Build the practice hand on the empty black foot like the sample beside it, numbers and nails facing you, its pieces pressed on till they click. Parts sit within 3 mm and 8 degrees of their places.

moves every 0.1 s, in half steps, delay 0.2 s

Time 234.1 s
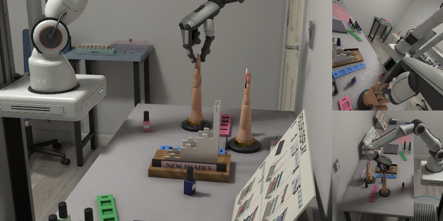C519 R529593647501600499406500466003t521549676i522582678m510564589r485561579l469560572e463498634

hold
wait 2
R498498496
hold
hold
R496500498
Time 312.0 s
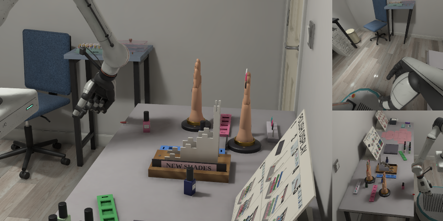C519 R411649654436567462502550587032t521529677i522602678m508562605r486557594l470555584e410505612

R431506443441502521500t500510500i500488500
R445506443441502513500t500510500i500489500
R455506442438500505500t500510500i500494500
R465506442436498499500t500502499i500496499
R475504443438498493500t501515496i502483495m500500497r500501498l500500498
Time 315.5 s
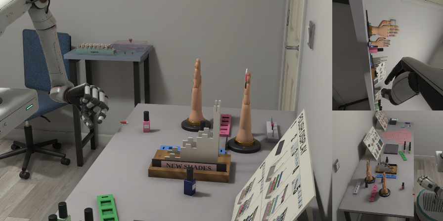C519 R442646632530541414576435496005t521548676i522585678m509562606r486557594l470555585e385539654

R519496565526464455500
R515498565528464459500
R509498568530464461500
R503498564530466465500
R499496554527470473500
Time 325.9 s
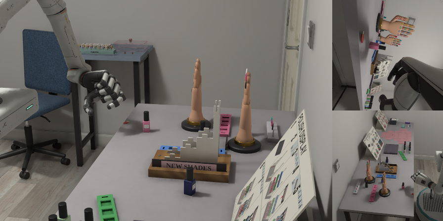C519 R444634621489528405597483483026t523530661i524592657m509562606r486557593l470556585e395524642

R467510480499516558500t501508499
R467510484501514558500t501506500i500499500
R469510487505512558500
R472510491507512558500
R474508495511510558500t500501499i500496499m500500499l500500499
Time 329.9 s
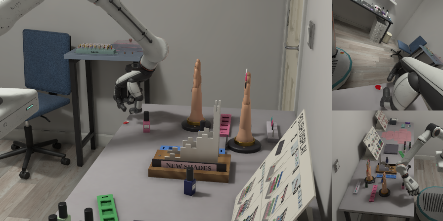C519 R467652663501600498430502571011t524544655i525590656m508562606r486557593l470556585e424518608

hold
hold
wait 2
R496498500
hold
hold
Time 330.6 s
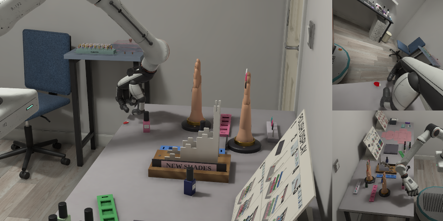C519 R467652663502600499430502571011t524544655i525590656m508562606r486557593l470556585e424518608

hold
R490506492500486500500
R483514487500472500500
R479518483500466500500
R483516485500468500500
R487516489498476500500
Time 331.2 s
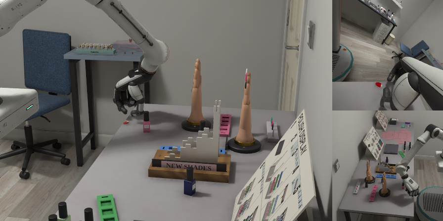C519 R464655661502600500419501559011t524544655i525590656m508562606r486557593l470556585e425521609

R492516492498486500500
R494508496
hold
hold
hold
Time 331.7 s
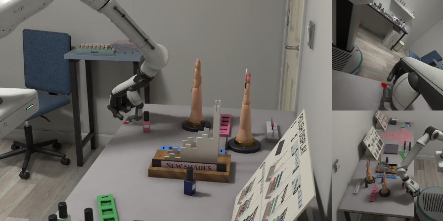C519 R462658660502600499413502548011t524544655i525590656m508562606r486557593l470556585e426523611

R500502496500498500500
R500504492500494500500
R500504492
R500502496
R498502498
hold
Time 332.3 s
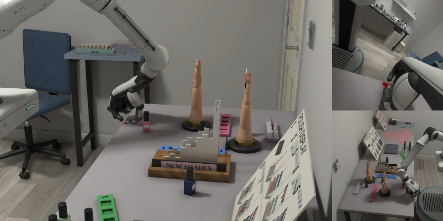C519 R463659659502600500411502546011t524544655i525590656m508562606r486557593l470556585e427525611

hold
hold
hold
R498500500
hold
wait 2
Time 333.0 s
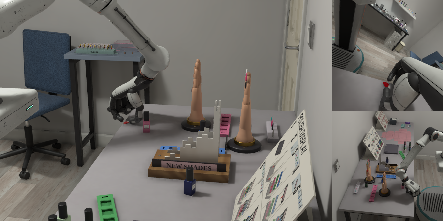C519 R463660659502600499411502546011t524544655i525590656m508562606r486557593l470556585e427525611

R498500498
hold
R498500498
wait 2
R498500498
hold
R498500498
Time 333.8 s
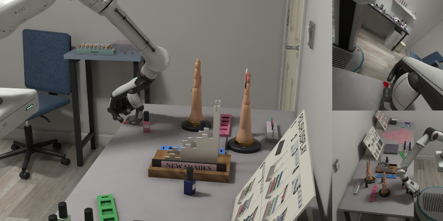C519 R463660659502600499411502546011t524544655i525590656m508562606r486557593l470556585e427525611

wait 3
R498500498
hold
hold
R500498498504500506500
R500494498506500510500
R502494498504500508500
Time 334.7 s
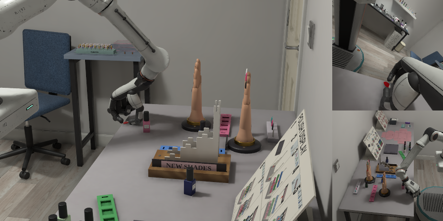C519 R463661659500600500411500546011t524544654i525590656m508562606r486557593l470556585e427526611

hold
hold
hold
Rt500505500i500495500
hold
Ri500495500
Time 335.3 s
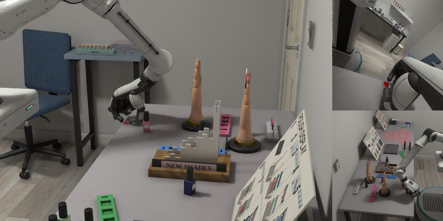C519 R463660659496600502411496546010t524545654i525589656m508562606r486557593l470556585e429528610

Rt500502500i500495500
Rt500502500i500495500
Rt500502500i501495500
Rt500503500i501494499
Rt500503500i501494499
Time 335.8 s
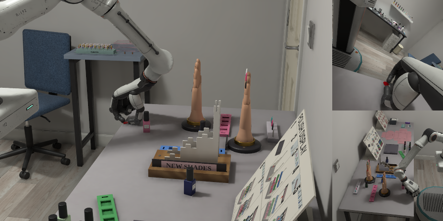C519 R463660659496600502411496546001t524550654i525583657m508562605r486557593l470556585e429528610

Rt500499500i500499499
Rt501501499i500498499m500500499r500500499l500500498
Rt501503498i500497498m501500495r500500496l500500496
Rl501500496
Rt500504499i500496499m500500495r500500496l501501496
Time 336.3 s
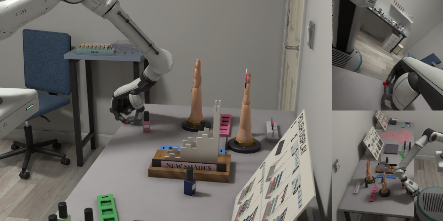C519 R463660659496600502411496546000t524550654i526580657m509562602r486557591l470556582e429528610

Rm500500496r500500496l501501496
Rm500500496r500500496
Rm500500496r500501496l500501497
Rt501504498m500500496r499501497l500501497
Rm500500496r499501497l500501497
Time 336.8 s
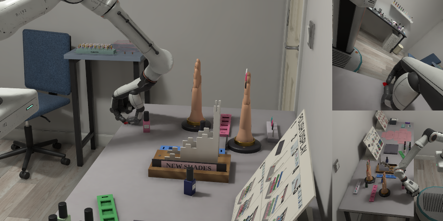C519 R463660659496600502411496546000t524550655i526580657m509562596r487557585l470557577e429528610

R502498498
R504494498m500501498r500502498l500501498
R506492498
R504492498
R500494498
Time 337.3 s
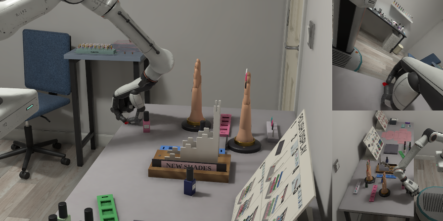C519 R464659659496600502411496546000t524551654i526580657m509563592r486559582l469559574e429528610

hold
hold
hold
R498498498500514500500
R500498498500528500500
R500496496500534498500
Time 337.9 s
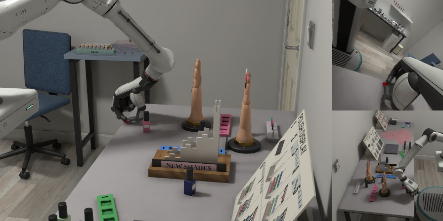C519 R464659659496600502412496547000t524551654i526580657m509563592r486559582l469559574e429527609

R500496498500536498500
R498496498500534500500
R500496498500534500500
R500498496500534498500
R498498498500534498500
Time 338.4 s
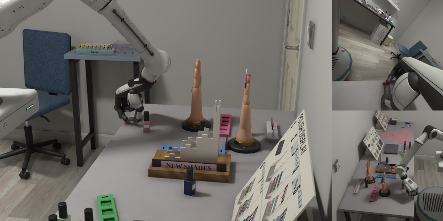C519 R464659658497600502433497575000t524551654i526580657m509563592r486559582l469559574e427521605

R498498498500534498500
R500496498500534498500
R500496496502534498500
R498498498502534498500
R498498498500534498500
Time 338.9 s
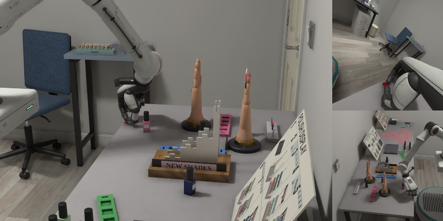C519 R465659658499600502461498592000t524551654i526580657m509563592r486559582l469559574e424514602

R498498498500532498500
R498496498500534498500
R498496496500534498500
R498496498500534498500
R498498498500532498500
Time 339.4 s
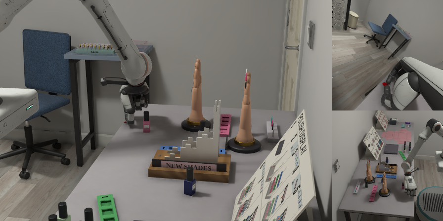C519 R465659658500600501492499600000t524551654i526580657m509563592r486559582l469559574e420509601

R498498498500532498500
R498498498500534498500
R498498498498534498500
R498498498498532498500
R498498498500520498500
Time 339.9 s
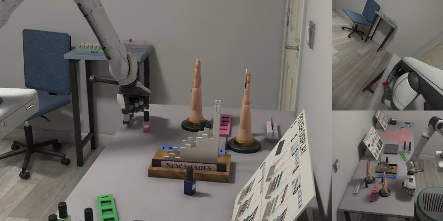C519 R465659658500600501521499598000t524551654i526580657m509563592r486559582l469559574e415505601

hold
hold
hold
R490498500
R482498501
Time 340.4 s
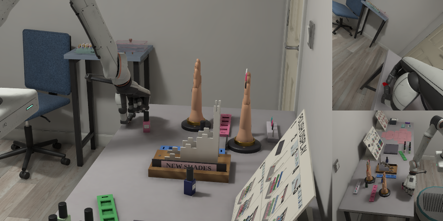C519 R465659657501600500533500595000t524551654i526580657m509563592r486559582l469559574e414504602

R480498501
R484500501
R490504500
R496506500
R498504498t499503499i501496498r499501500
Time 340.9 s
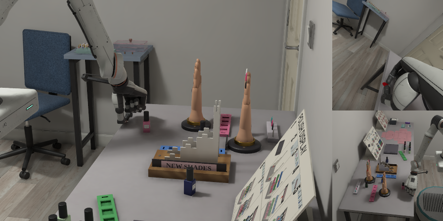C519 R461659658501600500532500595000t524551654i526580657m509563592r486559582l469559574e413503602

R498502498
hold
hold
R496498498
hold
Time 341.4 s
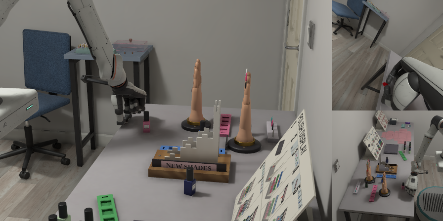C519 R461660658501600500532500595000t524551655i526580657m509563592r485560582l469559574e413503603

R496498498
hold
R498500500
hold
Ri500497498l501500501
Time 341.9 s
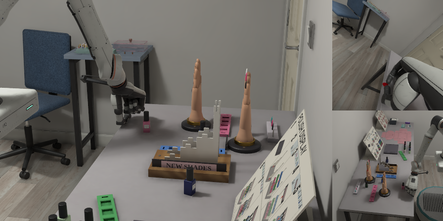C519 R461660658501600500532500595000t524550655i526580657m509563592r485560582l469559574e413503603

hold
hold
Rt500501500i500499500l500500499
Rt500499500i500501500
Rt500498500
